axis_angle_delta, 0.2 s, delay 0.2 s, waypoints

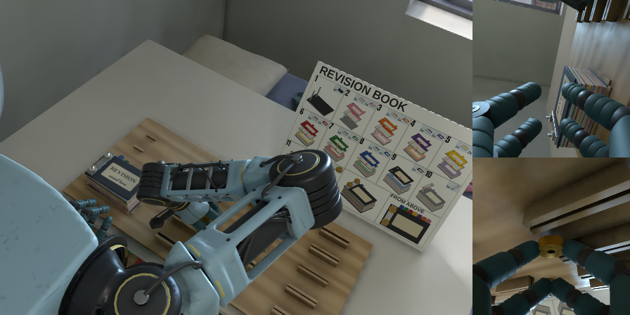R 419 -136 43, 46 -29 -84, 54 84 0, 17, tips 19 -17 130, 19 17 130, -19 6 127, -19 -6 127. L 266 44 105, 99 -7 -10, -11 -17 -98, 17, tips 19 17 131, 19 -16 131, -19 -16 131, -19 16 131. Base. Camera -67 -373 897, 60 24 -77, 47 -88 9

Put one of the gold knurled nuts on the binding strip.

right position: -0.1 5.9 4.1; rotation: 0.00 -0.01 1.00 23.8; gripper: 0.2; thumb: 0.0 1.0 -0.3; index: 0.0 -1.6 -0.6; middle: 0.0 -0.6 -0.2; ring: 0.0 0.5 -0.2
left position: 0.0 0.0 0.0; rotation: 0.80 -0.61 0.01 0.7; gripper: 1.7; thumb: 0.0 0.0 0.0; index: 0.0 0.0 0.0; middle: 0.0 0.0 0.0; ring: 0.0 0.0 0.0
base: 0.0 0.0 0.0
